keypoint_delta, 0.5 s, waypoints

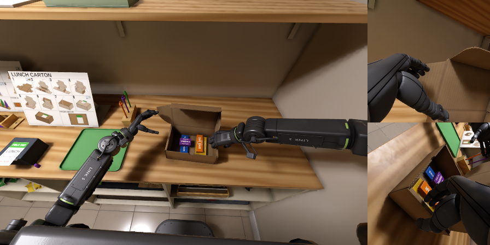R 163 538 310, 14 96 24, -98 11 14, 32, tips 12 17 104, 18 62 106, 4 62 106, -10 62 102, -23 63 92. L -122 456 383, 91 34 24, 7 45 -89, 79, tips 13 6 104, 18 -85 105, 3 -85 105, -10 -85 102, -23 -82 89. Base. Head 3 50. Camera 632, 0 77 64, 100 0 0

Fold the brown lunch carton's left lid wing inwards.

R492569510516494498508501500t500500500i500501500m499500500r500499500l500500500 L487489518522457519468514535t500499500i500501500m500500500r500501500l499498499 B500499500 E499500
